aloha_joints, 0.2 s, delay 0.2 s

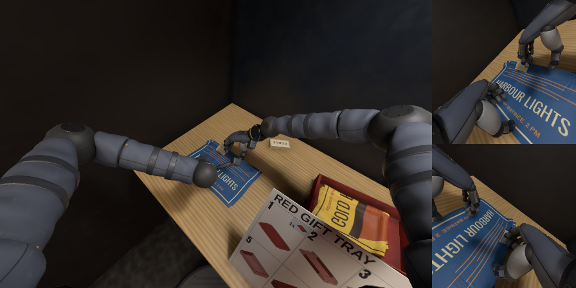R joints 87 27 -124 74 132 -21 -34, 596 -79 842, -10 10 -99, 59 80 3, 50, tips 15 14 124, 21 80 125, 4 79 125, -13 80 121, -28 82 109. L joints 77 19 -114 107 31 -81 126, 491 29 841, 7 -12 -99, -95 -32 -3, 51, tips 15 -14 124, 21 -80 125, 4 -80 125, -12 -80 121, -28 -81 109. Torso joints 731. Base. Head 0 49. Camera 128 0 1440, 66 0 -75, 0 -100 0
[1.350, 0.336, -1.985, 1.867, 0.535, -1.416, 2.207, 0.53, 0.015, -0.014, 0.124, 0.021, -0.080, 0.125, 0.004, -0.080, 0.125, -0.012, -0.080, 0.121, -0.028, -0.081, 0.109, 1.521, 0.473, -2.169, 1.295, 2.308, -0.362, -0.595, 0.52, 0.015, 0.014, 0.124, 0.021, 0.080, 0.125, 0.004, 0.079, 0.125, -0.013, 0.080, 0.121, -0.028, 0.082, 0.109, 0.731, 0.000, 0.000, 0.000, -0.001, 0.852]

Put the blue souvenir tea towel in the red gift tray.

[1.341, 0.334, -1.989, 1.856, 0.527, -1.406, 2.204, 0.53, 0.015, -0.013, 0.124, 0.021, -0.080, 0.125, 0.004, -0.080, 0.125, -0.012, -0.080, 0.121, -0.028, -0.081, 0.109, 1.503, 0.473, -2.158, 1.281, 2.306, -0.367, -0.611, 0.52, 0.015, 0.014, 0.124, 0.021, 0.080, 0.125, 0.004, 0.079, 0.125, -0.013, 0.080, 0.121, -0.028, 0.082, 0.109, 0.731, 0.000, 0.000, 0.000, -0.001, 0.855]
